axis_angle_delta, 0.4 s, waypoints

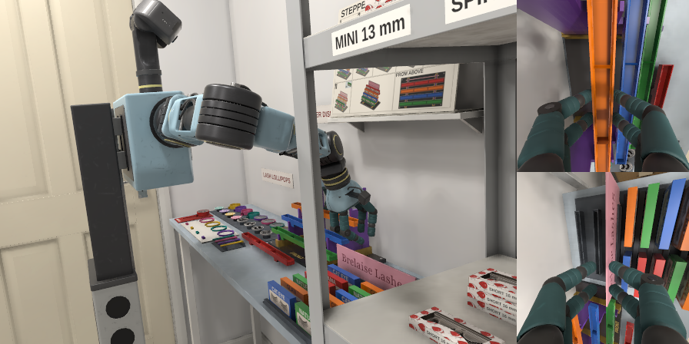R 417 -375 157, 38 1 -93, -93 0 -38, 16, tips 19 -16 131, 19 16 131, -19 16 131, -19 -16 131. L 520 -56 126, 1 0 -100, -100 1 -1, 20, tips 19 18 131, 19 -19 130, -19 -18 131, -19 18 131. Base. Camera -145 -1118 451, 39 91 -14, 91 -41 -9

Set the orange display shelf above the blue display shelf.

right position: 0.0 0.1 0.0; rotation: 0.82 0.10 -0.57 0.3; gripper: 1.7; thumb: 0.0 0.0 0.0; index: 0.0 0.1 0.0; middle: 0.0 0.1 0.0; ring: 0.0 -0.1 0.0
left position: 0.0 0.1 -0.3; rotation: 0.48 0.62 0.63 0.8; gripper: 2.0; thumb: 0.0 0.1 0.0; index: 0.0 -0.2 0.0; middle: 0.0 -0.2 0.0; ring: 0.0 0.0 0.0
base: 0.0 0.0 0.0
